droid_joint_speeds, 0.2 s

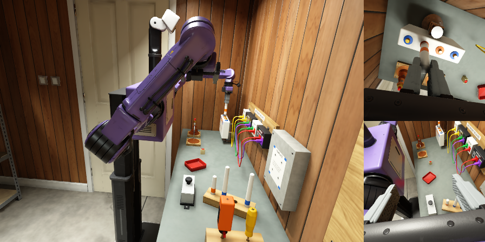R joints 137 98 94 109 116 127 -84, 276 -323 579, 2 87 -49, 100 -2 0, 94. L joints 147 67 25 66 -34 -108 -148, 483 606 319, 0 0 -100, 18 -98 0, 17. Torso joints 835. Base. Camera 295 -997 642, -10 95 -30, 99 11 5

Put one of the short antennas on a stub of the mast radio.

[0.00, 0.00, 0.00, 0.00, 0.00, 0.00, 0.00, 0.00, -0.02, -0.02, 0.00, -0.01, 0.01, -0.01, -0.05, 0.69, 0.000, 0.000, 0.000, 0.00]
